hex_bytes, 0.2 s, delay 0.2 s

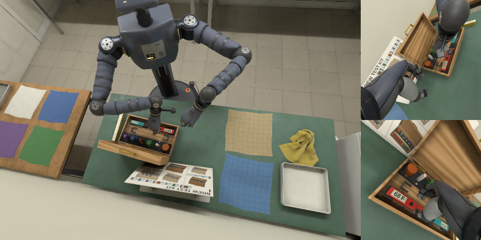R -246 1087 368, -5 99 13, -28 11 -95, 31, tips 15 23 125, 24 70 126, 7 70 126, -10 41 65, -22 39 58. L -44 932 349, 0 100 0, 82 0 57, 32, tips 15 -23 124, 23 -70 126, 6 -70 125, -10 -40 66, -21 -39 60. Base. Camera 1960, -9 93 35, 100 10 0

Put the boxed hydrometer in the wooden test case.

7148267B27C680769DACE8008008008008008008008008008008008007FF80180F800800800800800800AB5800800800800800800800800800800800800800800800800800800
